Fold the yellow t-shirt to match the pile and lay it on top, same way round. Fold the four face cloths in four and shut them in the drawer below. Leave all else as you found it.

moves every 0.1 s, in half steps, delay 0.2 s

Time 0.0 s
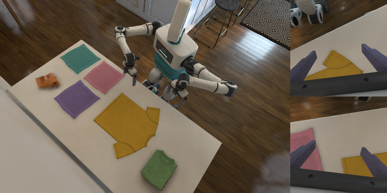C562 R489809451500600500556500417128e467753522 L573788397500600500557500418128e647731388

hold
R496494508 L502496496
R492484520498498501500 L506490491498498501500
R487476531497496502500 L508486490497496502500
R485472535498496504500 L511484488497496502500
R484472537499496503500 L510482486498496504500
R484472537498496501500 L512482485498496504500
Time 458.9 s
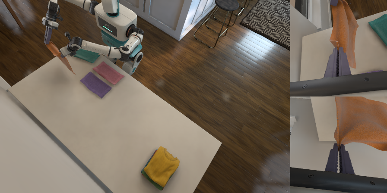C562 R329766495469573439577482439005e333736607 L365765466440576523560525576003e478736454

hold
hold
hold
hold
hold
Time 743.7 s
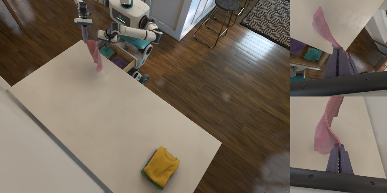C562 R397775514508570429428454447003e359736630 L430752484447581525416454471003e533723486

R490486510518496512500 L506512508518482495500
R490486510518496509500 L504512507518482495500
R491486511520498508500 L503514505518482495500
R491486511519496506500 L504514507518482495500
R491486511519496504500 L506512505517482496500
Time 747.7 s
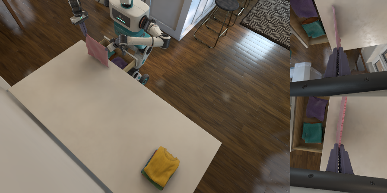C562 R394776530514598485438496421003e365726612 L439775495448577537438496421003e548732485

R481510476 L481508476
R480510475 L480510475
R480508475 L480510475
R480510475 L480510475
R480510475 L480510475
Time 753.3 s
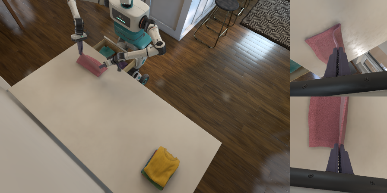C562 R380815516492589454446458428003e359740615 L426814482429570513445458427003e545745480

R508520516492500506500 L511522517490500507500
R508522519492500506500 L510522518491500508500e514510503
R507520517490500507500 L508520516491500508500e516520502
R507520514491500508500 L509522513492500506500e514524500
R506522513493500507500 L509522513493500504500e514522500
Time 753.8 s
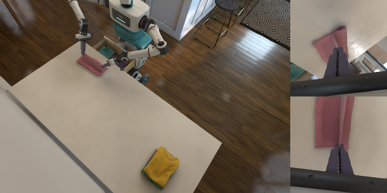C562 R382820520487584448448449431003e358744620 L429819487425566508448449431003e549746481

R507522510493500504500 L507522510493500504500e514524500
R507522510495500503500 L506520508493500504500
R504520509495500503500 L506520508493500504500
R503520508493500504500 L506520508493500504500
R504520507493500504500 L504520507493500504500
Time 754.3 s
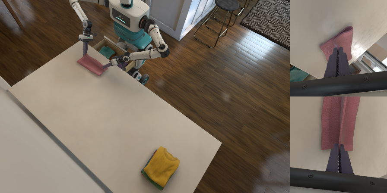C562 R384826523483580443451443434003e357748621 L431825490422563504451443434003e552753481

R504522507493500504500e498512501 L504520507493500504500
R504518507495500503500e499508498 L503520505495500503500e514538503
R503510505e500510500 L504514502
L502504499498500501500
R500500500498500501500 L500500500
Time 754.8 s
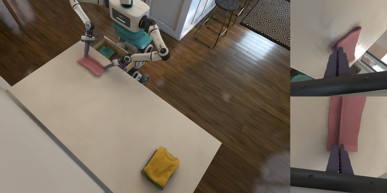C562 R385830525480577439453438437003e356752622 L432830491420560501452439437003e555762482

hold
hold
R498498501500500500514 L500498500500500500514
L500496500
R500496500 L500496500e504506502
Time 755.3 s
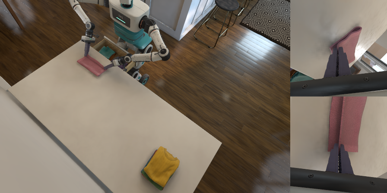C562 R385830525480577439453438437003e356752622 L432829491420560501453438437003e555762482

R499496498 L502496499e505512504
R498494501 L503496498e505510504
R498496504 L505496497
R495496506 L509496496
R491496511 L514494493
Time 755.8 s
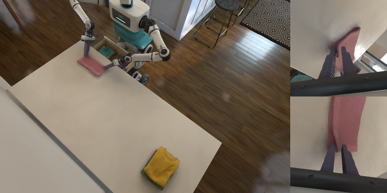C562 R385829525480577439453438437017e356752623 L432829491420560501452438437017e557764483

R488496515 L518494490
R488496515 L520496491
R488496515 L522496490
R487494516 L519496489
R487492516 L521492488
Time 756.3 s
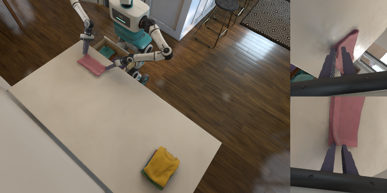C562 R382828529480577439453438437017e356752629 L438827488420560501453438437017e562761485

R487488513 L523488487
R491482511 L523482487
R491476511 L522476485
R491470508e503480519 L523470484
R493466507 L523466484
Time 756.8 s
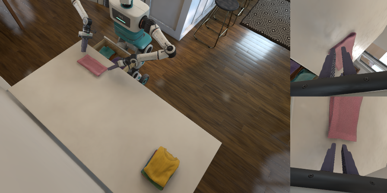C562 R378823533480577439453438438017e356750636 L444822484420560501453438437017e569759489

R493466507 L523466484
R493468507 L522468485
R496480505 L513480491
hold
hold
